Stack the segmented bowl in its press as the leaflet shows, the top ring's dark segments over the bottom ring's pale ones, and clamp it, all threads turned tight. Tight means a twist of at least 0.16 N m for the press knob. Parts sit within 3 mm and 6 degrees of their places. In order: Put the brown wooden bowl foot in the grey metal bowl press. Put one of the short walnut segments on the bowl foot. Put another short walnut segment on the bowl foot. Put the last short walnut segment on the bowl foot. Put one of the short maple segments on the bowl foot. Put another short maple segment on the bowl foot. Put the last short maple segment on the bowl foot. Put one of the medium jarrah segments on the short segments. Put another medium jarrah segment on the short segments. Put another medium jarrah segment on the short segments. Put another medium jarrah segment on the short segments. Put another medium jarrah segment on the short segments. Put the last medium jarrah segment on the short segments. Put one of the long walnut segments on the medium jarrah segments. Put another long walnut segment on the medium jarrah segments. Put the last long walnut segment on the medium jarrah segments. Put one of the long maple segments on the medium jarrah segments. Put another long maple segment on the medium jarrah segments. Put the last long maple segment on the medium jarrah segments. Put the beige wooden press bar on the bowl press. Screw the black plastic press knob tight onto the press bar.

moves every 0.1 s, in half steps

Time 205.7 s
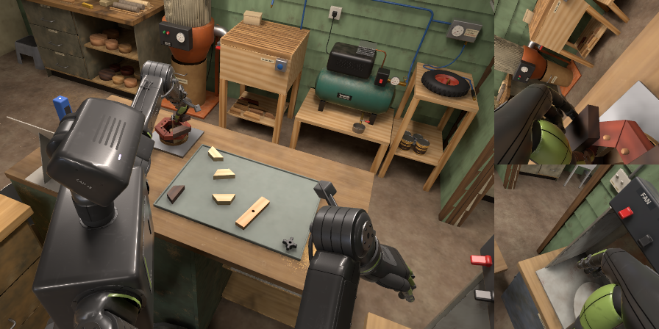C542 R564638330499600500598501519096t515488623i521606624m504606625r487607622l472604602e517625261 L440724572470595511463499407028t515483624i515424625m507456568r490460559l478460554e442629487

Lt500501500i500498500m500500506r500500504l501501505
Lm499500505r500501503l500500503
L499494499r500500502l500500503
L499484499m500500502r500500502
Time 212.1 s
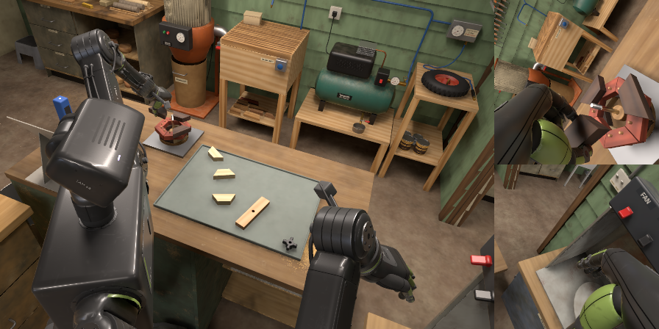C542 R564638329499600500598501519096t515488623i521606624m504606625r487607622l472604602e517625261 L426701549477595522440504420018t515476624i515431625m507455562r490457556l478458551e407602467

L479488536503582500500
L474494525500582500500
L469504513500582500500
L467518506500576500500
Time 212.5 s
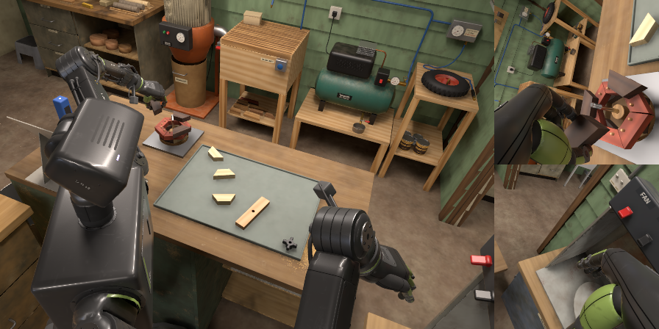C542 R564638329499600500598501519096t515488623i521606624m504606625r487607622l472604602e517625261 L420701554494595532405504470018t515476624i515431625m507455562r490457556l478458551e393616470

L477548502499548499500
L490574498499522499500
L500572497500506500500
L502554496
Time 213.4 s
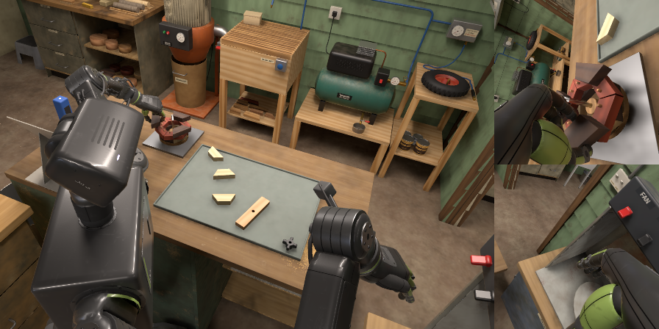C542 R564638329499600500598501519096t515488623i521606624m504606625r487607622l472604602e517625261 L418718554500595532401505486018t515476624i515431625m507455562r490457556l478458551e392633476

L503502497
L504504496501500501500
L506506497
L507506496
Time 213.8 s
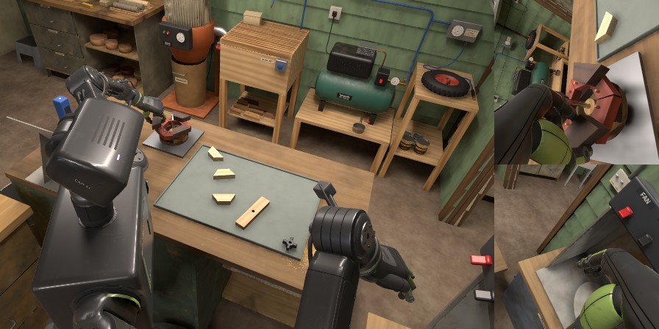C542 R564638329499600500598501519096t515488623i521606624m504606625r487607622l472604602e517625261 L419720554500595532401504486018t515476624i515431625m507455562r490457556l478458551e392633476

L509506497501498501500
L507504499
L503502500
L501502501
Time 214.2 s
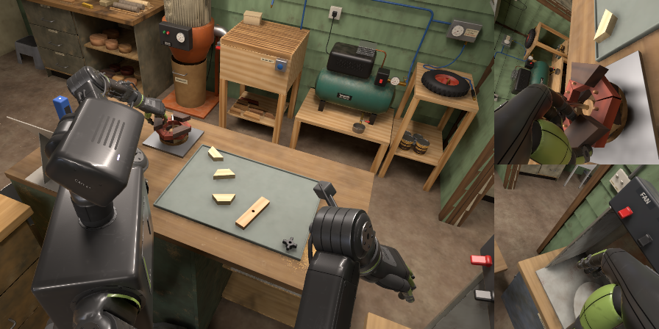C542 R564638329499600500598501519096t515488623i521606624m504606625r487607622l472604602e517625261 L421721554499594533401504485018t515476624i515431625m507455562r490457556l478458551e393633477

L500502500
L499504499
L499506499
L500506497
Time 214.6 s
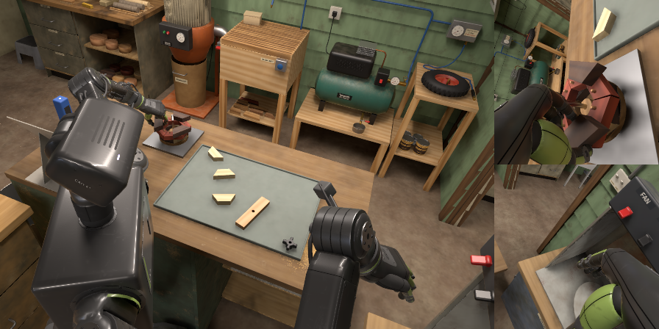C542 R564638329499600500598501519096t515488623i521606624m504606625r487607622l472604602e517625261 L421723555499594533401504485018t515476624i515431625m507455562r490457556l478458551e393635477

L500506497
hold
hold
L499498499
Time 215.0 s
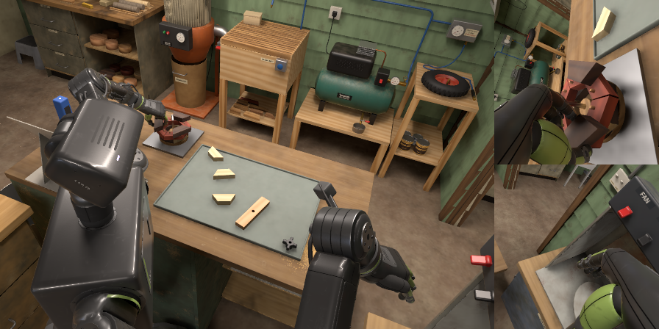C542 R564638329499600500598501519096t515488623i521606624m504606625r487607622l472604602e517625261 L421723555499594533401504485018t515476624i515431625m507455562r490457556l478458551e393635477

hold
hold
L500498497
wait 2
L497498497t501492498i501509498
Lt500501500i500501500
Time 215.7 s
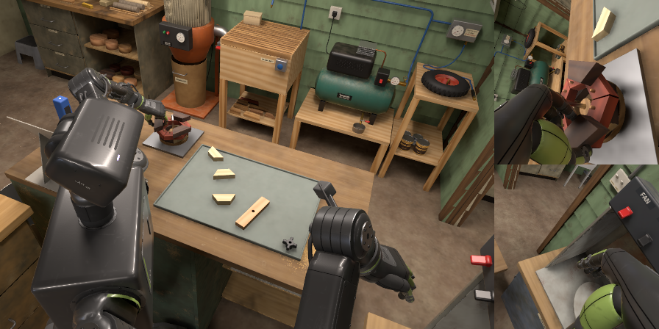C542 R564638329499600500598501519096t515488623i521606624m504606625r487607622l472604602e517625261 L421723555499594533401504485018t515477624i515431625m507455562r490457556l478458551e393635477

Lt500502500i500498500
Lt500504500i500496500
Lt500506500i500493500m500501503r500501502l500501501
L499496499i500493500m500501506r500503503l501502505
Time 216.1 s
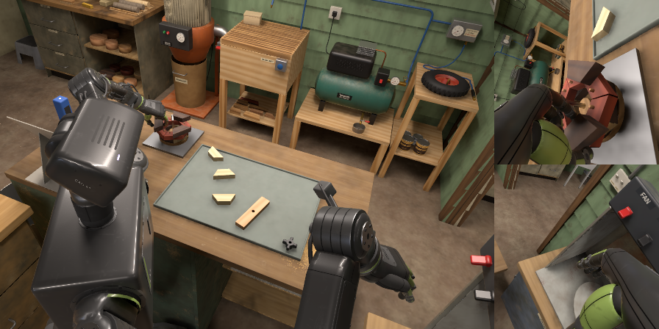C542 R564638329499600500598501519096t515488623i521606624m504606625r487607622l472604602e517625261 L420723555499594533401504485024t515480624i515427626m507455562r490457556l478458551e393635477

Lt500503500i500496500m500500507r500502506l500501503
Li500499500m500500506r500501504l501501505
Li500501500m500500505l501501504
Lm500501504r500500502
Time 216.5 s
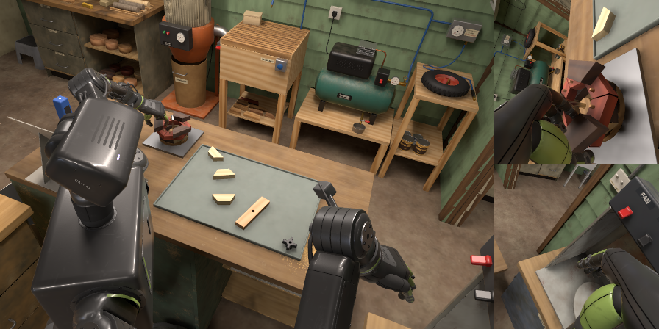C542 R564638329499600500598501519096t515488623i521606624m504606625r487607622l472604602e517625261 L420723555499594533401504485030t515484624i515422626m507456571r490460562l479460557e393635477

L497496497r500500502l500500502
L497492497r500500502l500500502
L497480497r500500502
L500464497r500500502
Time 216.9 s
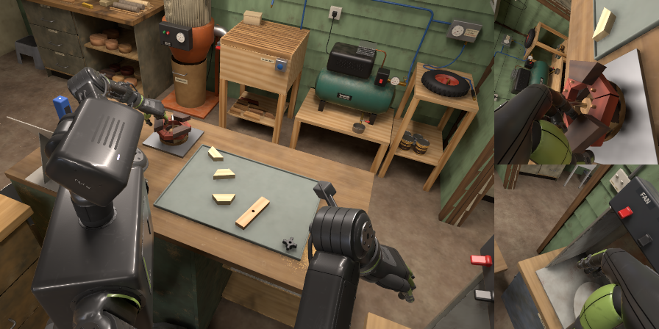C542 R564638329499600500598501519096t515488623i521606624m504606625r487607622l472604602e517625261 L420722555499594533401504485029t515484624i515423626m507457574r490460564l479461560e393634477

L500446497
L502432496501502499500t500499500i500502500
L516424488501508499500i500501500
L539426477500518500500
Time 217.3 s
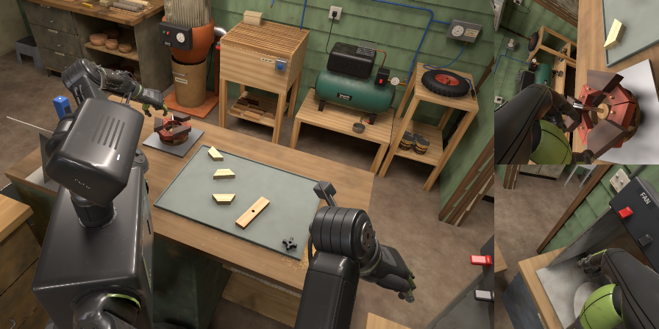C542 R564638329499600500598501519096t515488623i521606624m504606625r487607622l472604602e517625261 L420710554499594534401504486028t515484624i515424626m507457574r490460566l479461560e392625473

L569450460499532501500
L594478445500542500500
L605498436500548500500
L602504434500552500500
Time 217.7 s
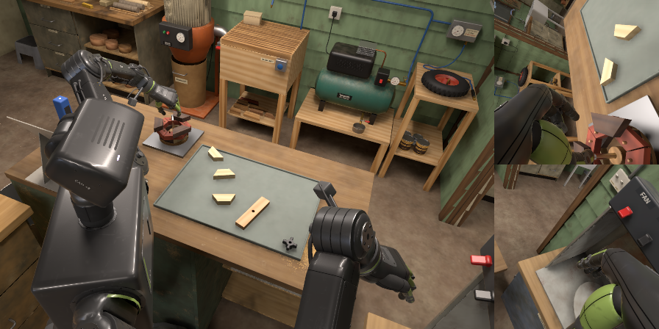C542 R564638329499600500598501519096t515488623i521606624m504606625r487607622l472604602e517625261 L440702543508594532401503516028t515483624i515424626m507457574r490460566l479461560e395619473

L601510429497556500500
L597514428500554500500
L594520425500556500500
L593524423500560500500
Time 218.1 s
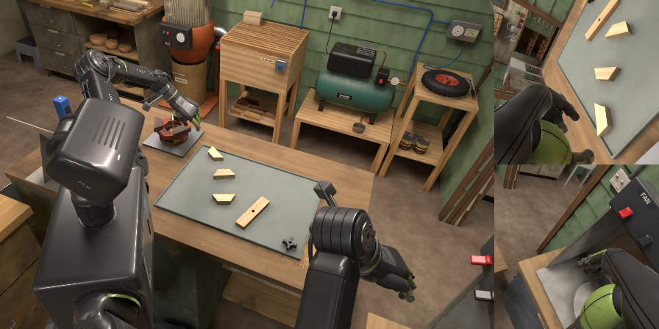C542 R564638329499600500598501519096t515488623i521606624m504606625r487607622l472604602e517625261 L462706528520594526417503555028t515483624i515424626m507457574r490460566l479461560e401621477

L590530423500562500500
L587536423500564500500e541554535
L581546426500566500500
L573554434500564500500
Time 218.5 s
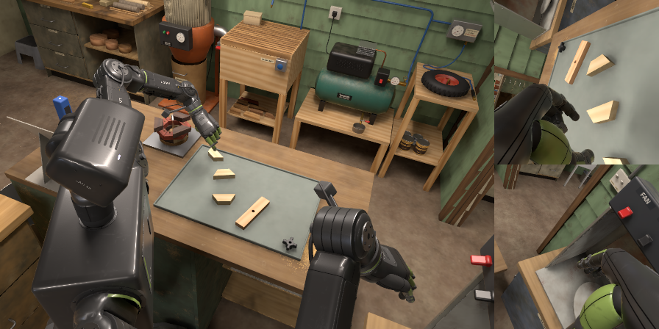C542 R564638329499600500598501519096t515488623i521606624m504606625r487607622l472604602e517625261 L480713513529594515447502585028t515483624i515424626m507457574r490460566l479461560e411632484

L557560446500554500500
L542560460500542500500
L523552475500526500500
L509542486500512500500
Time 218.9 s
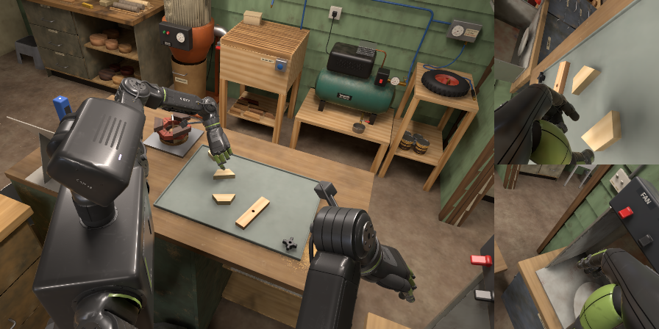C542 R564638329499600500598501519096t515488623i521606624m504606625r487607622l472604602e517625261 L492727502532595503483503599028t515483624i515424626m507457574r490460566l479461560e420648489

L502524493
hold
L499498499
hold
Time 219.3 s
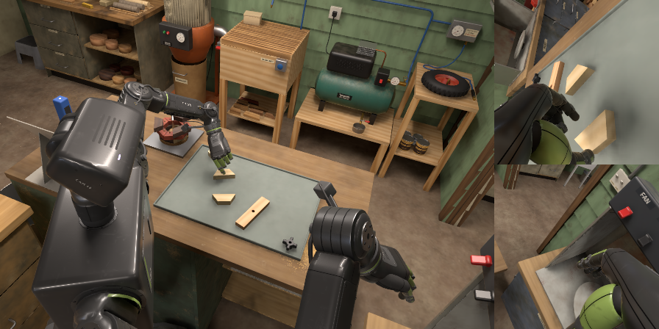C542 R564638329499600500598501519096t515488623i521606624m504606625r487607622l472604602e517625261 L492731502532595503485502599028t515483624i515424626m507457574r490460566l479461560e421650489

L500500497
L500516497
L501532499501500501500
L500538500
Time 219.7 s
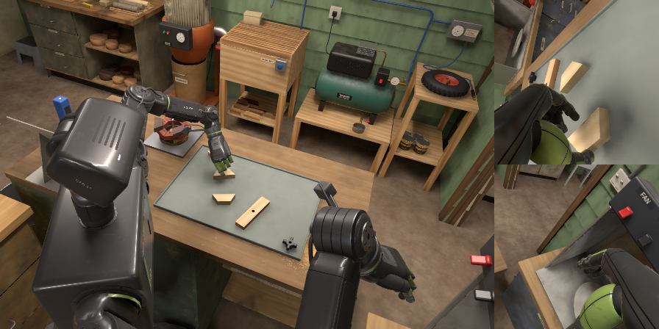C542 R564638329499600500598501519096t515488623i521606624m504606625r487607622l472604602e517625261 L492735502532595503485502599028t515483624i515424626m507457574r490460566l479461560e423653489

L499532499t500495500i500506500
L496518498
L499506499i500506500
Lt500496500i500506500
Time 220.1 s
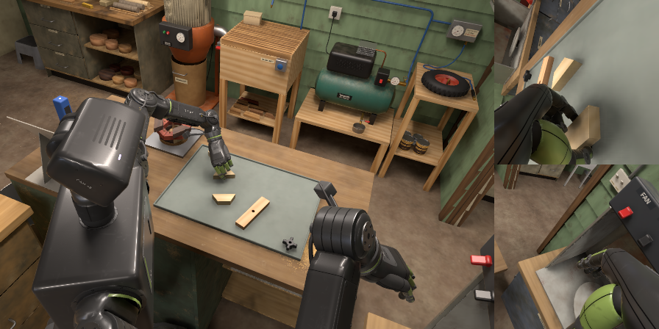C542 R564638329499600500598501519096t515488623i521606624m504606625r487607622l472604602e517625261 L492740502532595503485502599021t515479624i515430626m507457574r490460566l479461560e424656489

Lt500496500i500501500
Lt501497500i501504499
Lt501491498i501511497m500500498r500500498l500500498
Lt501485496i502517495m500500497r500500497
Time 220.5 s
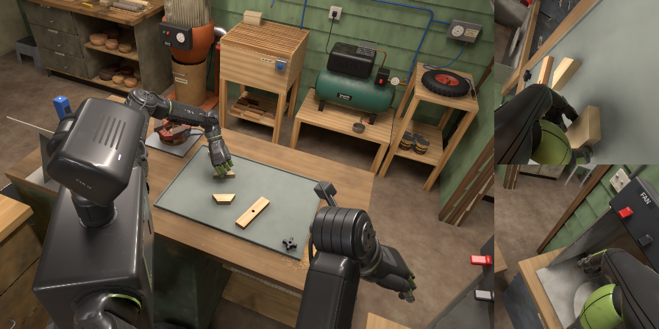C542 R564638329499600500598501519096t515488623i521606624m504606625r487607622l472604602e517625261 L493740502532595503485502599019t515478624i515431625m507457573r490460564l479461559e424656489

L497494497t501483496i502518495m500500497l501500497
L497478497t501483496m500500497r500500497
L499460499m500500497r500500497l501500498
L499440501501496499500m500500497l500500498
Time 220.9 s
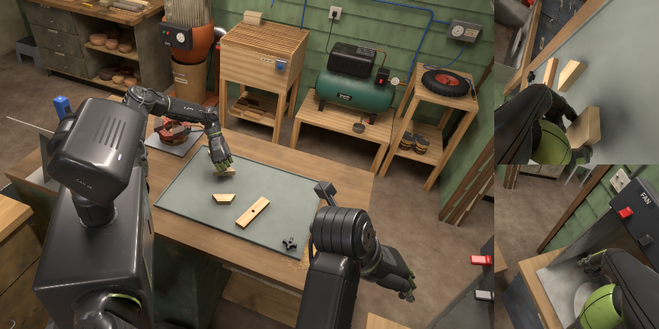C542 R564638329499600500598501519096t515488623i521606624m504606625r487607622l472604602e517625261 L493736502532595503485502599018t515478624i515432625m507457569r491460561l479460556e423654489

L494428508500488500500m500500497r499500497l500500498
L486424532500466500500
L480430557499444499500m500500497r500499497l500499498
L470442576499432499500
